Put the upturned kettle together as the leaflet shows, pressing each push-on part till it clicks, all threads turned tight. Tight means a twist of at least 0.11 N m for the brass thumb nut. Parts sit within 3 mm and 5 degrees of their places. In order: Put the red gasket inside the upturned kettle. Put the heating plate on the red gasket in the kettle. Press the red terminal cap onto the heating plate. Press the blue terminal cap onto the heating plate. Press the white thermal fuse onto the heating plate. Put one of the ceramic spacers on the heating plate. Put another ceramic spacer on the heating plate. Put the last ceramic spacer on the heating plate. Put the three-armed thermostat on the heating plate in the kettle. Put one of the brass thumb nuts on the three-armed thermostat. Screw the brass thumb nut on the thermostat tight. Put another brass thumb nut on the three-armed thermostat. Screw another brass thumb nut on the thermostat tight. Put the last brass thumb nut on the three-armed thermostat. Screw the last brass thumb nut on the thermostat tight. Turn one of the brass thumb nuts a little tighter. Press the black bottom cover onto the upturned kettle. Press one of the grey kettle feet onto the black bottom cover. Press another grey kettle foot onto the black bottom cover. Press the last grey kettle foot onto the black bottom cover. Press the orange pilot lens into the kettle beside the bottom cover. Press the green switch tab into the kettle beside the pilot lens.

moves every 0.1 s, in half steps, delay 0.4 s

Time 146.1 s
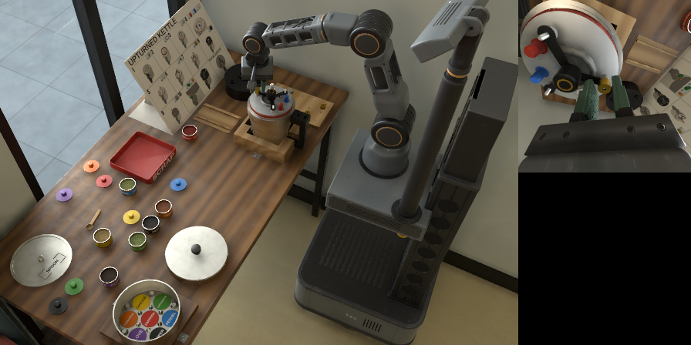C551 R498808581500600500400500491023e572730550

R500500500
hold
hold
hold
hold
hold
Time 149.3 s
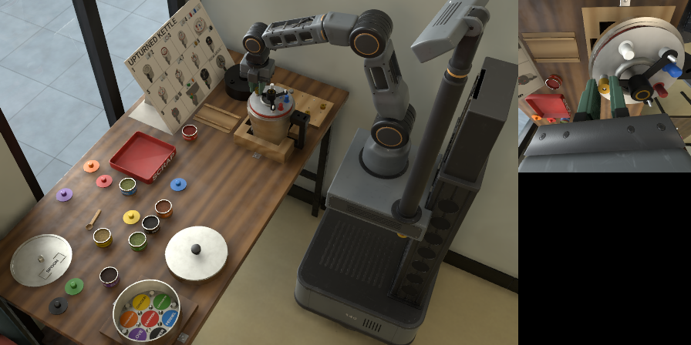C551 R498808581500600500595500469017e572730551

R500500500500552500500
R500500500500536500500
hold
hold
hold
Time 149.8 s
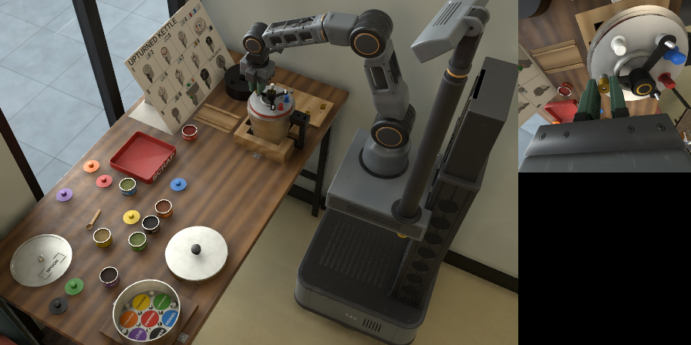C551 R498808581500600500584500446017e572730551

R500500500500502500510
R500500500500502500506
hold
hold
R500496500
R500482500
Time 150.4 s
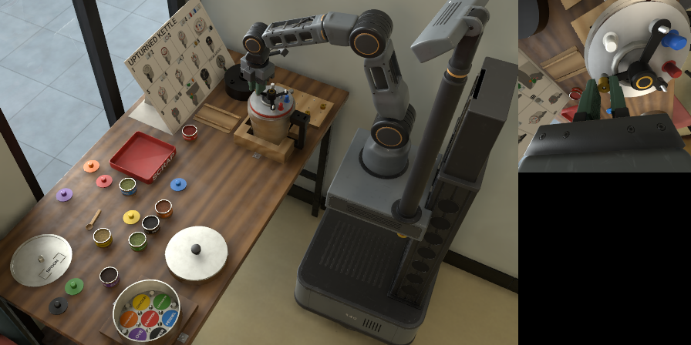C551 R498808581500600500575500433017e572730551

R502466500
R508454502500496500500
R518452509500490500504
R544458521500474500500
R569468531500458500500
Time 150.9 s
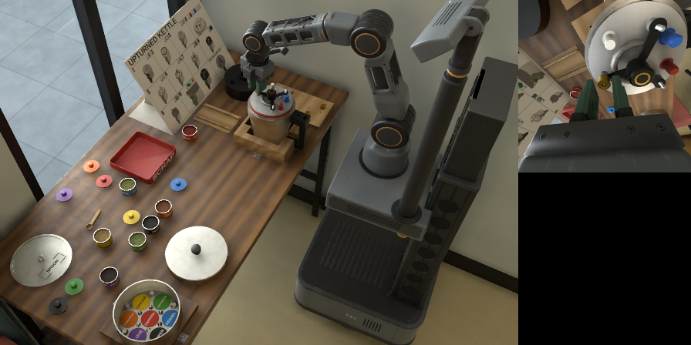C551 R498805581500600500574500433023e573730550

R584486537500448500500
R590504538500440498500
R591520539500434498500
R589532540500432500500
R583542539500432500500
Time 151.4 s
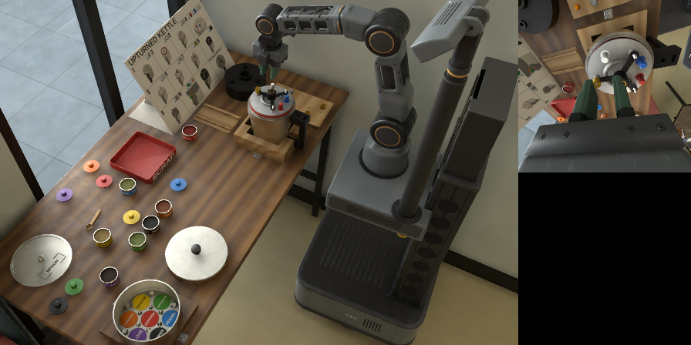C551 R509795586499600500588500453027e582727548

R580550536500430498500
R574560532502428499500
R569566531502428500500
R563574528500430500500
R556582524500432498500
